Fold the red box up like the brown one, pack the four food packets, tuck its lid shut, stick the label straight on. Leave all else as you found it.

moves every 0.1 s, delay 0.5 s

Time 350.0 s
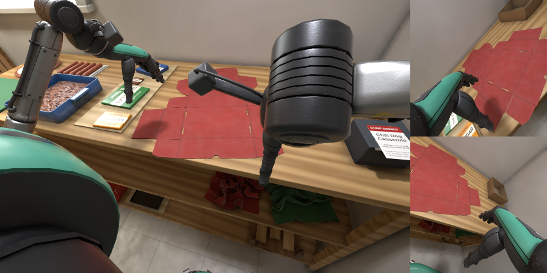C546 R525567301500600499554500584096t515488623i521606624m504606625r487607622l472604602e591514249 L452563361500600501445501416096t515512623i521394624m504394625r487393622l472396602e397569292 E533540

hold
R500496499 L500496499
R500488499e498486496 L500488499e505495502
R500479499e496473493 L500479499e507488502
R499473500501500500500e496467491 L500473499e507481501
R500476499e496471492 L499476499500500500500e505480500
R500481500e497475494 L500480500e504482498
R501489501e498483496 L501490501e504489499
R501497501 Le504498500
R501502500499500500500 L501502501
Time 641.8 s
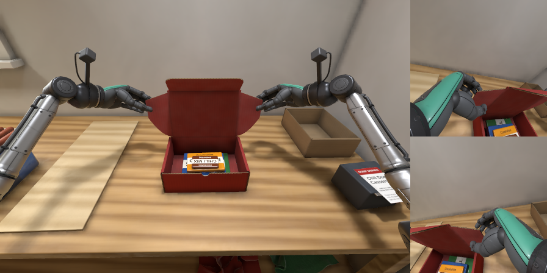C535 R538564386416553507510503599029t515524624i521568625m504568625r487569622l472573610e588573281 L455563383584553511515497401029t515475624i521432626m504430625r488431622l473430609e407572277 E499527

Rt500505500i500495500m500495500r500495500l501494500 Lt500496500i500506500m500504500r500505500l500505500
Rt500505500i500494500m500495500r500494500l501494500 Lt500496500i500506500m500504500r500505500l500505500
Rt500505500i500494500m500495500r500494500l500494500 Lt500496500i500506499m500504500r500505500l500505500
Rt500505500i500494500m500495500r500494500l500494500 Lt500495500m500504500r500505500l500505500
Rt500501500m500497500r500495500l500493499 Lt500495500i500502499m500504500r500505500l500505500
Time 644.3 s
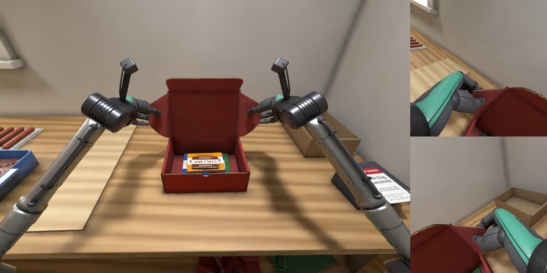C535 R534565379443555561573501568000t515538624i519549624m505551624r486553622l471552609e585585273 L460564377554555564577498437000t515460624i524449625m503447625r487445622l471447609e411584270 E499527

Ri499486493r501493497l501501500 Lt505469484l504500500
hold
hold
hold
R503500501500492501500t503522491i502489495m500495497r501494498l502500500 L498499502500508499500t504476490i499514494m501506497r501504498l502500500
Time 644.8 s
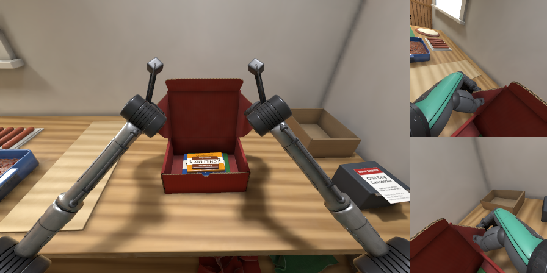C535 R531565375464556575590501543000t515538624i521550624m505552625r487553622l473552609e575586277 L463564373532555577593499463000t514460624i521448625m503447625r487445622l472448609e421584275 E499527

R505500504500485501500t501508498i501497499m500498499r500498499l501500500 L495499504500515499500t501492497i500505498m500502499r500501499l501500500
R508501505500481501500t500499500i500501500m500501500r500501500l500501500 L492500505500519499500t500501500i500499500m500499500r500499500l500499500
R507501506500480501500t500499500m500502500r500502500e524495491 L492500505500520499500t500501500i500499500m500499500r500498500
R507501507499480501500t500499500i499502500m500502500r500503500l499502500 L493500506500520499500t500502500i500499500m500498500r500498500l501497500
R507500507499480501500t500498500i499502500m500503500r500503500l499503500 L493500507500520499500t500502500i500498500m500498500r500498500l501497500
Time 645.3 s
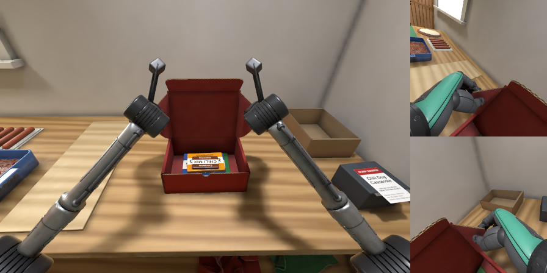C535 R531565376463556574590501544000t515539624i517550624m505552624r487553622l472552608e576586277 L463564373532555577593499462000t514459624i521448625m503447625r487445622l472448609e421584275 E499527

R506500507500481501500t500494500i499507500m500507501r500507500l500506500 L494501507500520499500t500506500i500492500m500495500r500495500l502493500e480491493
R507499506500482501500t500489500i500514501m500511501r500513500l500513501 L493500506500518499500t501511500i500487499m500489500r500491500l502487500e481490495
R510494501500488501500t500485500i502516501m500515501r501517500l501519501 L490494500501512499500t501515500i500485499m501485500r500490500l504479500
R514490495500494501500t500483500i502516501m500516500r501518500l501519501 L487490494501506499500t501518500i500483500m501484500r500487500l504475499
R516487491t500485500i501515500m500516499l500514500 L485488490t500517500i500484500m501486500r500484500l501485500
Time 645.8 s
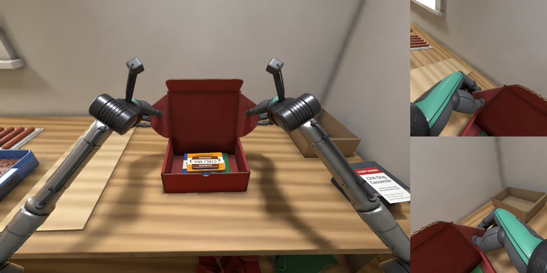C535 R534565378440555558570502571002t515536624i517553624m505554624r487555622l472554608e587584273 L461564376556555562575498434002t514462624i521445626m503444625r487443622l471447609e410583270 E499527

R516488491500499502500i502512500m500512500r500510499l501510499 L484488491500501498500m500489500r500486500l499492500
R514491497500499509500i502508500l500507499 L485491497499501492500i500495500m500494500r500494500
R512495505499498515500i502504500 L487495504499502485500r500497500l499497500
R511498509498498519500r500501500l500502500 L489498509499502481500
R510496510498498520500 L489497509499502480500
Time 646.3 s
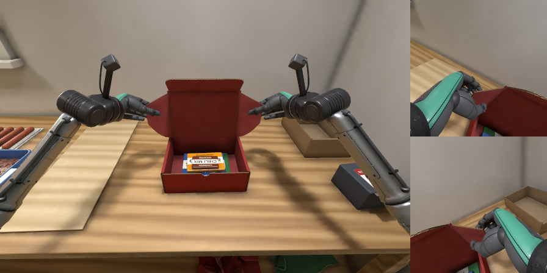C535 R538563378428554543553503585038t515519624i518572625m505573625r488575622l472576610e594580270 L456562375569554548559497419038t515480624i521426625m504426625r487429622l474421609e402580266 E499527

R510496509498498520500 L489496509499502480500r500499500
R510497509499498519500e497503500 L489497508500502480500
R510497509499498519500 L490497508500502481500
R510497508499498518500 L490498508500502482500
R506498505499498512500 L493498505500501488500
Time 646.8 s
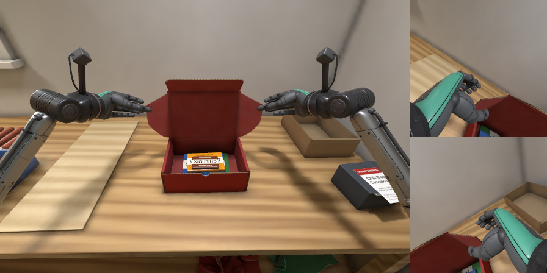C535 R544559379417539541549515586055t515512624i521582625m504582626r487583621l472584609e594582268 L450558376580539546554485418055t515489624i521418625m504419625r487418622l472416609e401581264 E499527

hold
hold
hold
hold
hold
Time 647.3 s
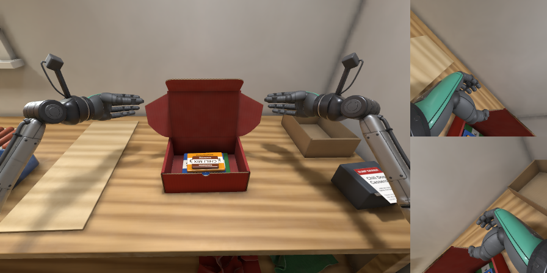C535 R548556383408513537539530587056t515511624i521582625m504582626r488583621l472584609e592583269 L446555379590513542544469416055t515489624i521418625m504418625r487418622l472415609e403584264 E499527

hold
L501499500
hold
hold
hold
Lt505497501i500496500m500499500
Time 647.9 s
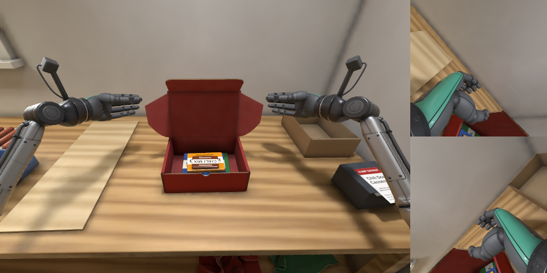C535 R549556383407510536537533587056t515511624i521582625m504582626r488583621l472584609e592584269 L445555380590509542543467416055t515489624i521418625m504418625r487418622l472415609e403584263 E499527

Lt529483499i501481498m500488502r500495500
Lt550460487i503460489m500463499r499485500l497492498
Lt550439469i505453480m500442486r497461494l492478491
Lt522430456i505459476m501448480r496448480l490471484
Lt492442460i503476482r496456477l491473482
Lt485466476i501489489m500487490l495484486
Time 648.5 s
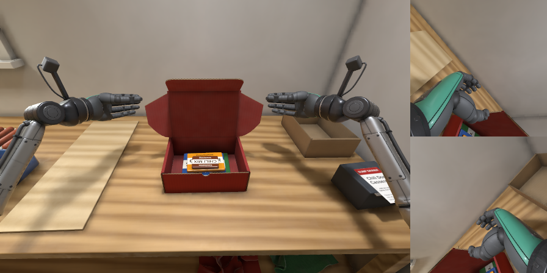C535 R549556383407510536537532587056t515511624i521582625m504582626r488583621l472584609e592584269 L445555380590509542543467416056t523485625i521413625m504416626r487417622l472415609e403584264 E499527

Lt492487489i500496495m500493493r499490491
Lt494496498m500494494
Rt505502501i501504500 Ll499497496
Rt529516499i502519498m499511501r500504501l500501500
Rt550540487i503537490m499534499r499517500l497508498 Lt498499500
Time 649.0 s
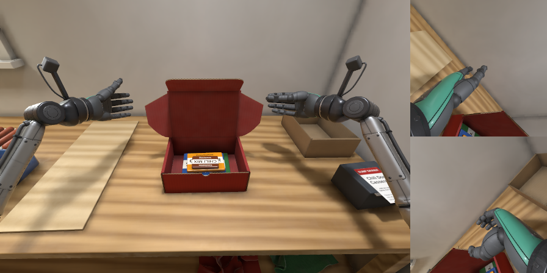C535 R549556383407510536537532587056t515511624i521582625m504582626r488583621l472584609e592584269 L445555380590509542543467416030t562401577i526358599m505353608r483358601l461381590e403584264 E499527

Rt550561469i504547480m500555489r497537494l493520492
Rt523571456i504539478m501557477r496552480l490528485
Rt492559460i503522485m501538477r496544477l491526482
Rt483534477i501509492l495517486 Lt501500500
Rt487512493i501506493m500506494r499509491
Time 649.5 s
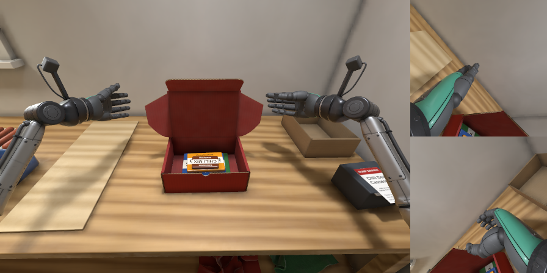C535 R549556383407510536537532587057t542525624i522600623m504594627r487588622l472586609e592584269 L445555380590509542543467416030t556396575i526357597m504347602r482355597l461381589e403584264 E499527

Rt493504499l499505495
R490499499t497502499l499504496 L510500500
R473499499t498501500r500501499 L528500500t498499500
R458499499t499501499 L542499501
R454500499t501499500 L546499501e517503510
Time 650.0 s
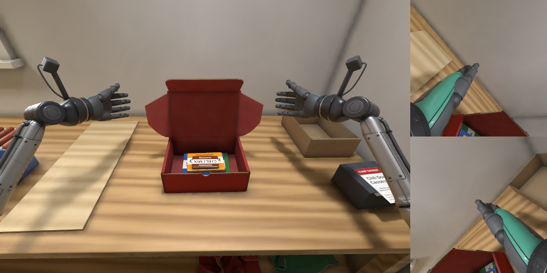C535 R549556383407510536537532587029t559602575i526640601m505652603r483644599l461619589e592584269 L445555380590509542543467416030t557396574i526357597m504347602r482355597l461380589e403584264 E499527

R460500499t501500500 L540500501t501500500
R472499499t499500500 L528499500
R482499499 L518499499
R486499499t499501500 L514499499t499500500
R487500496 L513500497
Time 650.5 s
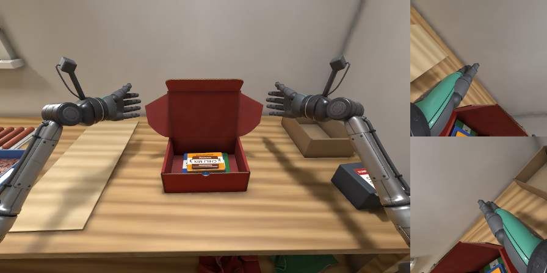C535 R535556383407510536537532587030t556604574i527643597m505654602r483645597l460623585e587585271 L459555380590509542543467416029t556396574i526357597m504347602r482355597l461380589e409586267 E499527

R488498492500501501500 L512498493500499500500
R489498487500502500500 L512497488500498500500
R489497486500502500500 L513496486501498500500t499499500l500497496
R488497486500502500500 L513497486501498500500
R487496488 L514497488500498500500t501500500l500497495
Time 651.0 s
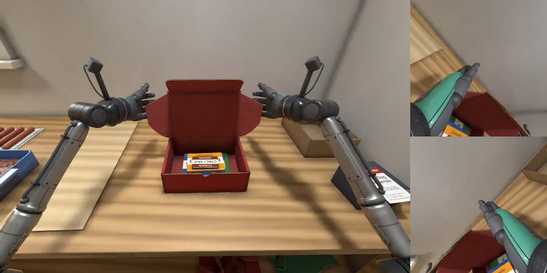C535 R525556382407510536537532587030t555604574i527643597m505654602r483645597l460623585e583587273 L469555380590509542543467416030t557397574i526357597m504347602r482355597l461380589e413587269 E499527

R485497489500502500500 L515496489500498499500t500500501l499497495
R484497490 L516497491500498499500t501500500l499497495
R484497491500502501500l500499501 L516498492500498499500l499497495
R485497493500503503500 L515497494500497497500t499500500l499497495
R489498496500503504500 L511497496500497497500l499497495
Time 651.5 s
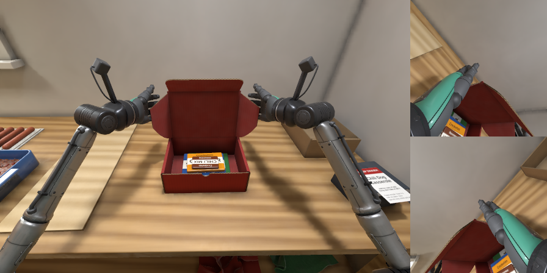C535 R520555376408510539540533586029t556604574i527643597m505654602r483645597l460623585e581589270 L475554375589510545546468417029t556396574i526357597m504347602r482355597l461379588e415590267 E499527

R494499498 L507498498500498498500t499500500l499497495
Ll499498495
Ll499498495
Ll499498495
R498499500 Ll499498495
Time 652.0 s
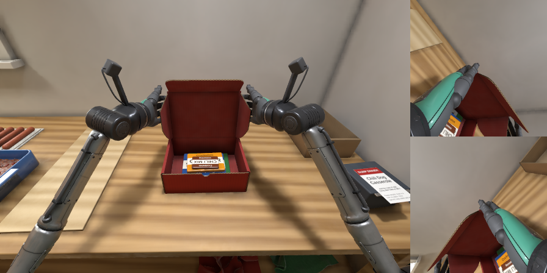C535 R513553372410507542542534584029t556604574i527643597m505654602r483645597l460623585e577592269 L482553371587507549548467419029t556396574i526357597m504347602r482355597l460376584e421593266 E499527

R495499500l500498503 L504500500l499498494
R492499500 L507500500l499498494
R491501500 L508501500r500501500l499498495
R492502499l499497503 L507503499l499499496
R494504494501500501500l499496504 L505504493l499500497e499504495
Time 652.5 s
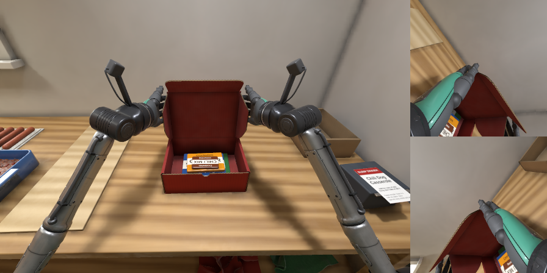C535 R512553372410507543543534584029t556604574i527643597m505654602r483645597l460624584e575593269 L483553371586507550549467420030t555396574i526357597m504347602r482355597l459373580e422593266 E499527

R495505488l499496505 L504505486501500498500r499502502l499500498e496507489
R496505483502499502500l499494507 L503505482502500498500r498504504l499500498
R497505481502498503500r499499501 L502504480502500497500r498503504l499501499
R498505480501498504500l499492509 L502504480500501496500r497503504l499501499
R499505480499498505500l498492508e507507484 L502505480498502496500r497503504l499501499
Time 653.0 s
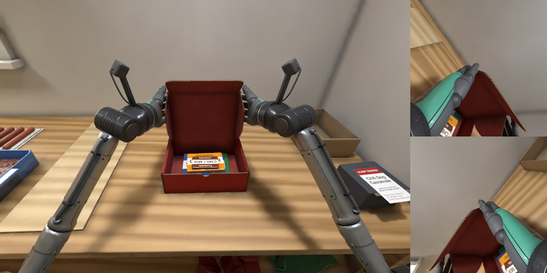C535 R510554372411507544544533583029t556604574i527643597m505654602r483645597l460626581e573594269 L485553370586507550550467420030t555396574i526357597m504347602r484353594l460371577e423594266 E499527

R499505480498495503500r499499501l498492509 L502506480497506498500r496503504l499501499
R499507481497491500500l498492508 L502507481497509500500l499501499
R500508482498488498500l498492508 L501508483498512502500r495504505l500501499
R501509483499486497500 L500510484499514503500r495506507l500501499
R502509485499484497500 L499510485499516503500r495507508l500501499
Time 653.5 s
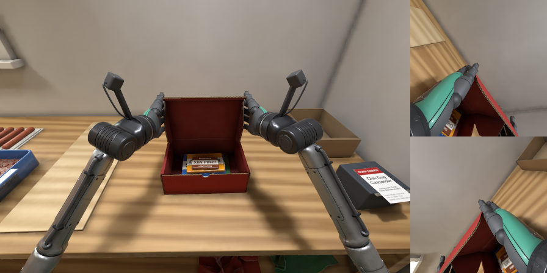C535 R510556363411505544544532584029t556604574i527643597m505654602r483645597l461625583e576598261 L485555361586504551550468419030t555396574i526357597m504347602r484353595l459371577e421598259 E499527

R504509486500483497500r499499502l499494506 L497509486500518503500l501500499
R506508488500481497500l500494506 L496508488500519503500r494507508l501500498
R508507489500480497500 L495508489500520503500r495508509l501499497
R508506491500480497500r498498502l501497504 L494508490499521503500r495508509l500500499
R508506491500480496500r498499501l501498503 L494508491499521503500l500501502
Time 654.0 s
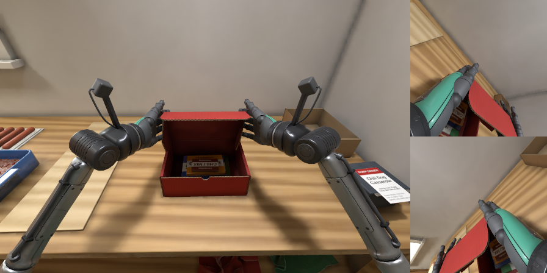C535 R512559355405510530532531590029t556604574i527643597m505654602r483645597l459622586e584596258 L484559353592510537538469413030t555396574i526357597m504347602r484352594l458372578e413597255 E499527

R508506492499479496500r498499501l502498503 L494508491498521503500r496508509
R509506493499479496500r498497503l502499500 L494508492498521504500l500501501
R509505494499480495500r498497503 L494508493497521504500r497507507
R508505495499481495500r498497503l503500499 L495507494497520504500r497506506l500501501
R505502497499487497500l503502497 L498505495498514502500r498506506l501502502
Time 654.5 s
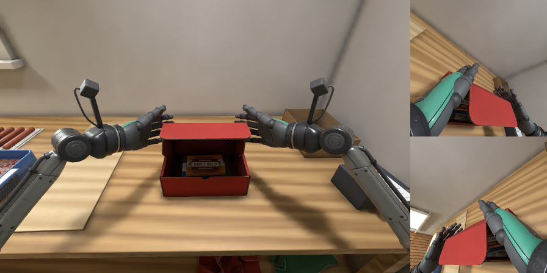C535 R515563348402518501506528596029t556604574i527643597m505654602r483646596l458619589e595590257 L481562347598519508513473405030t555396574i526357597m504347602r482354596l459374581e400589254 E499527

Rl503503496 L500503497
Rr499499501l503503495 Lr499505505
R500500499500499501500r500499501l502503495
Rl502503494
Rr500500501l501504493
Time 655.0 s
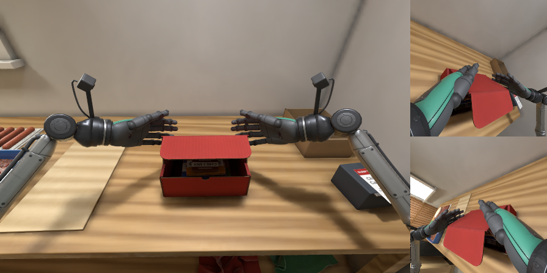C535 R520567344409527469477531592029t556604574i527643596m505654602r482644598l460618591e596584264 L477566342593527476485471406030t555396574i526357597m504347602r481357600l460376584e398583259 E499527

Rr500500501l500503493 Lr499504503
R504495502l498501498
R512487506r500500499l498499502 Lr499503502
R524479510r500502498l498499502 Lr499502502
R536476512l499499503
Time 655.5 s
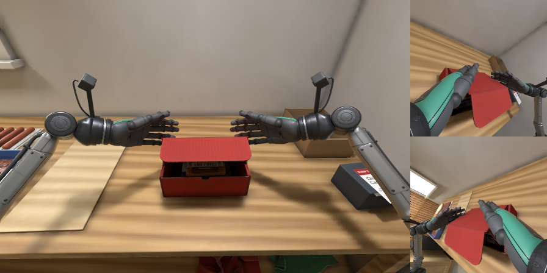C535 R520567344409526467476531592029t556604574i527643596m505654602r482644598l463621587e596584264 L477566342593527475483471406030t555396574i526357597m504347602r482358601l460378585e399583259 E499527

R537478510500503501500 Lr499502502l500500501
R527483506500509503500l500501500 Lr498501501
R513488503500515504500r500502498 Lr498500500l499500500
R506491501500518504500 Lr498499499l500502502
R504492500500519505500 Lr498500500l499500500
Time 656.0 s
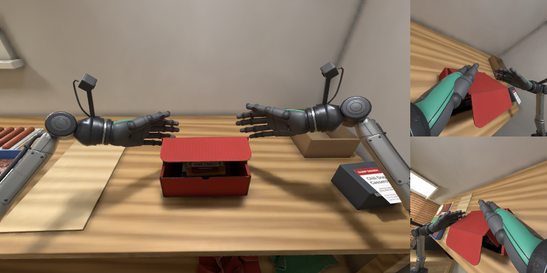C535 R528560347409526467475531592029t556604574i527643597m505654602r482644599l460622585e598580267 L477566342593527475483471406030t555396574i526357597m504347602r483358600l461377585e399583259 E499527

R503492500500519506500 Lr498500500
R503492500500519506500r500499501 Ll499499498
R502492500500519505500 Lr497499499l500500498
R502492499499518505500
R502492499499518505500r500499501 Ll500499498
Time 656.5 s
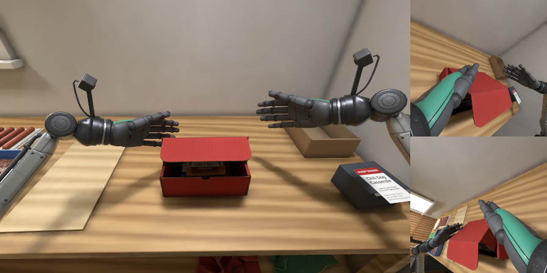C535 R536553350403521490496530595029t556604574i527643596m505654602r482647596l460623585e603580260 L477566342593527475483471406030t555396574i526357597m504347602r483357599l460378587e399583259 E499527

R502494500500515505500e504501490 Lr498499499l500499497
R501496500 Ll500499497
Ll500499497
Ll499499496
Lr497500499l499498495
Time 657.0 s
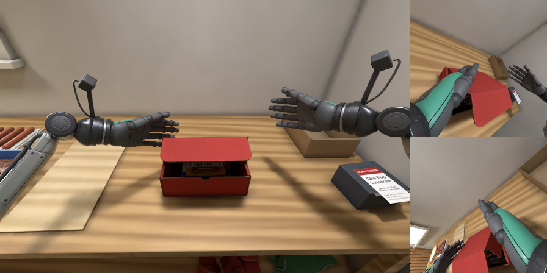C535 R537549351403512522524532592029t556604574i527643596m505654602r482645597l460623585e607582252 L477566342593527475483471406030t555396574i526357597m504347602r483356598l460378586e399583259 E499527

Ri500500501 Ll500500498
Rt510492504i499496505m500498502
Rt523467521i497485516m500489510r501495505l501499501 L500500500499500500500r498500500l500501502
Rt515437538i496476521m499475518r503484514l503495506 Lr498501501l500502503
Rt481414546i495469521m499463519r504473520l507489512 Ll500502503
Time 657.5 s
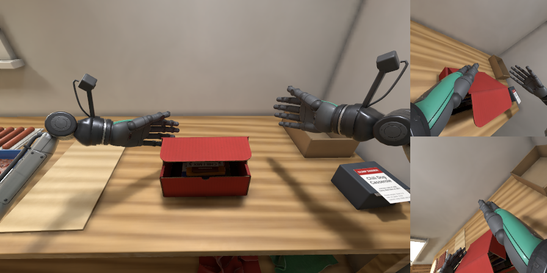C535 R538548352405509528530532590029t556604574i527643596m505654602r482645598l460623585e607582250 L477566342593527475483470406030t555396574i526357597m504347602r482355597l460377584e399583259 E499527

Rt442413531m500466513r504470518l509487512 Ll500500501
Rt445440513i498486506m500478506r503479510l508487511 Lr498501502l500500501
Rt469469500m500490502r502488504l505492506
Rt491488497m500496501r501495501 Lr499501502
R499500500500500498500t494502500i500499500m500495500r500495501l501496503
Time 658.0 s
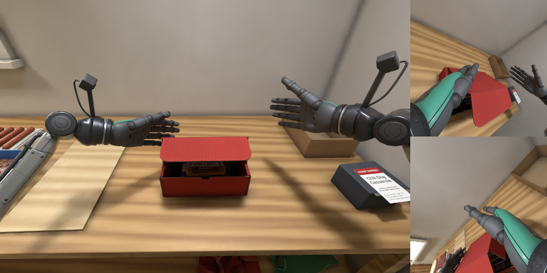C535 R538548352405509528530532590061t573548610i523619618m504629619r485630611l463618591e607582250 L477566342593527474483470406030t555396574i526357597m504347602r482355597l460378585e399583259 E499527

R494499499502496490500t494507501i500498500m500494500r500494500l501496503 Lr499502502
R488498498504491481500r500494500 Lr499504504
R484498498505488475500m500495500r500495500l501497501 Ll501499499
R483498498506487473500m500495500r500496500 Lr499501501
R483498498506487473500r500497500l501500500
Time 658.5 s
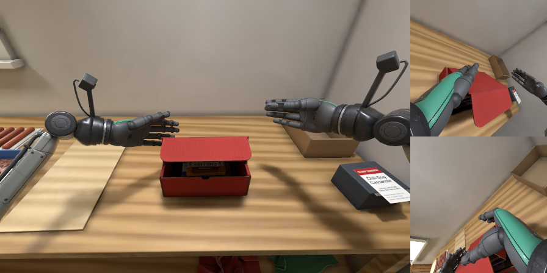C535 R538548352405510528530532590096t520489624i521600626m504606625r488607621l471605602e607582250 L477566342593527475483470406030t555396574i526357597m504347602r482354597l460378586e399583259 E499527

R483498498505488474500t500502500i501507498m500499500l500499501 Lr498501500
R482498497505488474500t500511501i500502499m500498500l500498502
R481498497506488474500t500500499i500504498m500499500l500501500
R481499497506487474500t500497499l500498501 Lr498502502l500501500
R480499497506488474500t500494499m500501500
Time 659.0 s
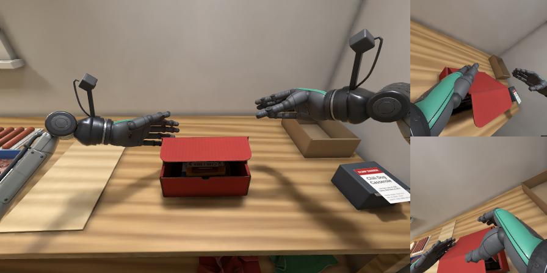C535 R530549350412545513521513597085t515496625i520595627m504598625r488599621l472600604e608572261 L477566342593527474483470406030t555396574i526357597m504347602r483355597l461377585e399583259 E499527

R479500496505488474500i501504498 Ll499501501
R478500496505488474500i501504498 Ll499500500
R478501496505488474500 Lr499502503
R476502496506487474500t500507501i500505498m500498500 Ll500501501
R471506495506487474500t500500501i500507498m500499500 Ll500500501
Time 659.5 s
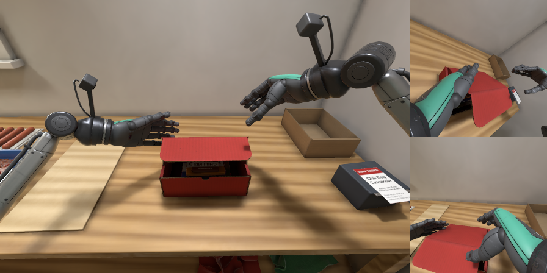C535 R522550348439579503502497600084t515497624i520595627m504597625r488598621l472599605e602563275 L477566342593527474483470406030t555396574i526357597m504347602r482355597l461377584e399583259 E499527

R466511495506488475500t500499500i500504498m500500501 Lr498501502
R460519496504492482500m500501500
R459523497502495489500i500502499 Lr498501501l500500499
R473517498 Ll500501500
R489506499i500504498
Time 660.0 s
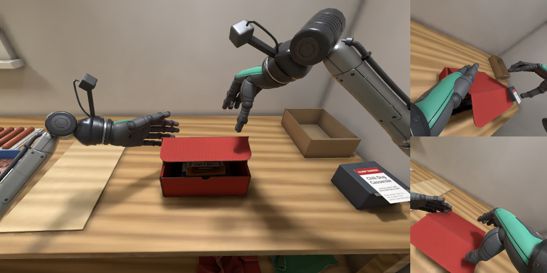C535 R511552346480598503477492597081t515500625i521596627m504596625r488598621l472598606e590554287 L477566342593527474483470406030t555396574i526357597m504347602r482355598l460377585e399583259 E499527

Rt500503500i500508498m500499500 Lr498501501
Rt500509501i500504499m500497500 Lr498500499
Rt500516501i500499500m500496500 Ll500499500
R501502500t500497500i500499499m500501500
R501506500501500500500 Lr498499498
